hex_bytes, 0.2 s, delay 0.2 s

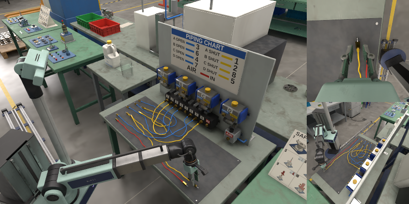R 176 1077 697, 17 97 -20, -76 0 -65, 28. Base. Camera 1125, -3 61 80, 100 4 0

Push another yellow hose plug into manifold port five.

7F57FA83E800800800B67800800800
